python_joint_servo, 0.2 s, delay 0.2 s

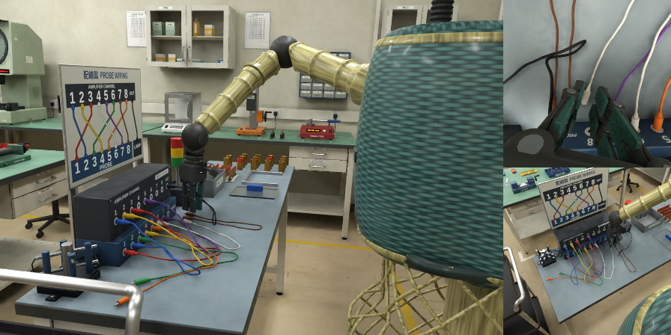R joints 116 41 39 110 -85 -52 78, 697 -245 69, 5 -1 -100, 31 95 1, 19. Torso joints 687. Base. Camera 256 945 492, 19 -95 -22, -98 -21 3
arm.servo_j([2.019, 0.723, 0.678, 1.928, -1.475, -0.907, 1.354])
arm.gripper.move(0.019)
torso.move(0.687)
base.move(0.000, 0.000, 0.000)

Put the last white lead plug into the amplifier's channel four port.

arm.servo_j([1.949, 0.696, 0.671, 1.895, -1.522, -0.861, 1.382])
arm.gripper.move(0.020)
